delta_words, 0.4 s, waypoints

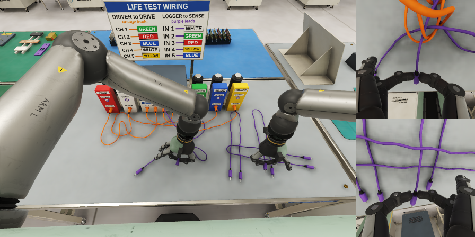R 360 648 247, 10 97 -21, 99 -10 0, 7, tips 0 -15 129, 23 87 141, 0 10 130, -23 84 142. L -2 643 261, -17 97 -16, 95 11 -29, 7, tips 0 15 129, 23 -85 142, 0 -10 130, -23 -87 141. Base. Head -2 53. Camera 692, 0 80 60, 100 0 0

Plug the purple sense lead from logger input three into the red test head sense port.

R up 3 tipaway 0 close 7t500503499i500493503m500494497r500498501 L up 3 tipaway 0 close 7t500493496i500505503m500510494r500506503
